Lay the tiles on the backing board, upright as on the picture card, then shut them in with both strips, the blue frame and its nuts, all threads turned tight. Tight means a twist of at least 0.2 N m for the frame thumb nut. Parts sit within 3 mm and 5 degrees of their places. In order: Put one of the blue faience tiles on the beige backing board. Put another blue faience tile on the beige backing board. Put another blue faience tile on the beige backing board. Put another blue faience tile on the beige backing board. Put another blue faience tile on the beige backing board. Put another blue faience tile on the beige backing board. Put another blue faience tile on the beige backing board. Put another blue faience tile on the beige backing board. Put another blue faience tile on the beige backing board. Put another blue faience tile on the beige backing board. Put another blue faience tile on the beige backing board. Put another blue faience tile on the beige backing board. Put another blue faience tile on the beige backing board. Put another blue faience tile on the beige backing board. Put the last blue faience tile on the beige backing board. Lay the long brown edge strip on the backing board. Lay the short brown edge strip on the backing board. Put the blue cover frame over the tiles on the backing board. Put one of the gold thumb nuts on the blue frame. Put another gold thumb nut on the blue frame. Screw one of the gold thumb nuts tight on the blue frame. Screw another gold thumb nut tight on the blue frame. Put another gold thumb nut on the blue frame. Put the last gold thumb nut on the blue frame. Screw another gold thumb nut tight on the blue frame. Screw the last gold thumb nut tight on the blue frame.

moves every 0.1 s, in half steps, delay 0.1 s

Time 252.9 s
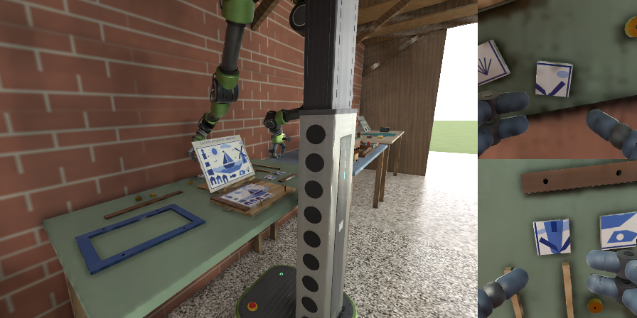C512 R557566555501600500432500426049t500467630i512533631m488532631e613487495 L444566554500600500414500449048t500533629i512468631m488468631e488476489

hold
hold
hold
R497500495 L497500495
R501510498e498512499 L501510498e499510502
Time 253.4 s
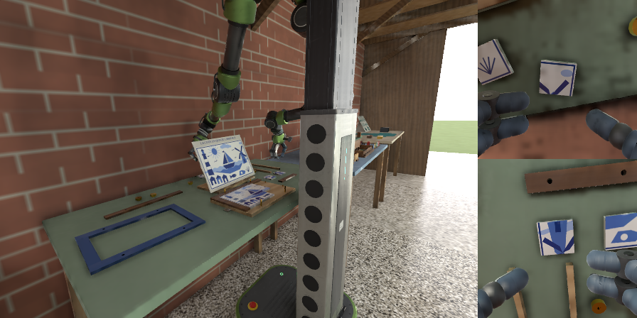C512 R558566555501600500432500426049t500467630i512533631m488532631e614487495 L445566554500600500414500449048t500533629i512468631m488468631e488476489

R502526501e498528499 L502526501e499526502
R502544501e498544499 L503544499e499540502
R501556498e497550501 L503556499e497542508
R501558498e497550501 L501556498e497542508
R499552497e497550501 L501552498e498544506
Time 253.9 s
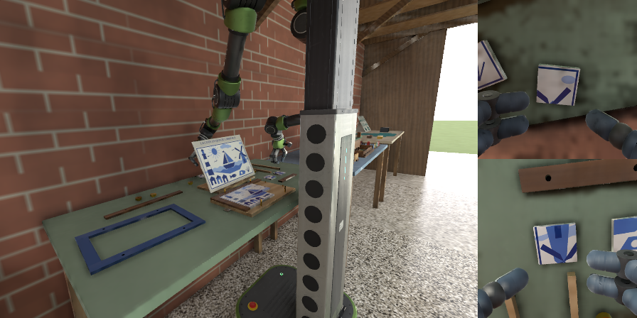C512 R558575556501600499432500427049t500467630i512533631m488532631e613493495 L445575554500600500414500449048t500533629i512468631m488468631e487482489

R501548498e498548499 L499548497e499546502
R501540498e501548498 L501540496e501552496
R501524498e503538499 L501524498e503546492
hold
hold
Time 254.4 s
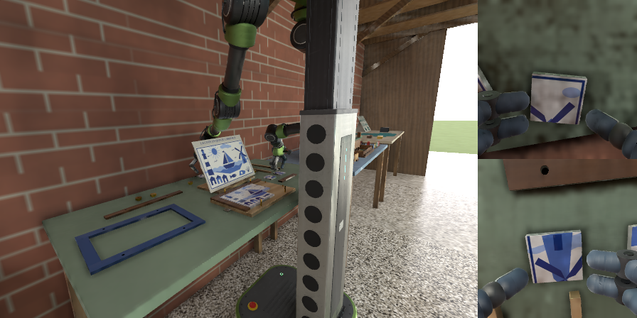C512 R558585556501600500432500426049t500467630i512533631m488532631e613505495 L445584555500600500414500449048t500533629i512468631m488468631e488494489

R501500496
hold
hold
R503504499 L501502498
R503508499 L501508498
